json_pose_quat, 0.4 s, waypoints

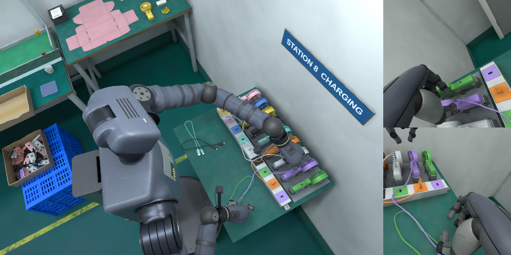R 343 -139 91, 24 39 -89, 87 -49 2, 13, tips 18 27 106, 17 66 108, 7 44 74, -10 41 66, -21 40 59. L 585 -50 175, 16 -1 -99, -40 91 -8, 8, tips 15 -31 124, 15 -64 125, 7 -44 74, -10 -40 66, -21 -39 60. Base. Camera 234 -307 1224, -1 47 -88, 96 -25 -14
{"right": {"position": [0.343, -0.139, 0.091], "rotation": [0.112, -0.836, -0.495, -0.209], "gripper": 0.013, "thumb": [0.018, 0.027, 0.106], "index": [0.017, 0.066, 0.108], "middle": [0.007, 0.044, 0.074], "ring": [-0.010, 0.041, 0.066], "little": [-0.021, 0.040, 0.059]}, "left": {"position": [0.585, -0.050, 0.175], "rotation": [0.078, -0.207, 0.975, -0.024], "gripper": 0.008, "thumb": [0.015, -0.031, 0.124], "index": [0.015, -0.064, 0.125], "middle": [0.007, -0.044, 0.074], "ring": [-0.010, -0.040, 0.066], "little": [-0.021, -0.039, 0.060]}, "base": [0.000, 0.000, 0.000]}

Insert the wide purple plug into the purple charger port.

{"right": {"position": [0.321, -0.139, 0.076], "rotation": [0.075, -0.905, -0.377, -0.183], "thumb": [0.018, 0.028, 0.106], "middle": [0.007, 0.043, 0.073], "ring": [-0.010, 0.041, 0.065]}, "left": {"position": [0.535, -0.022, 0.187], "rotation": [0.109, -0.058, 0.974, -0.189], "little": [-0.021, -0.039, 0.059]}}
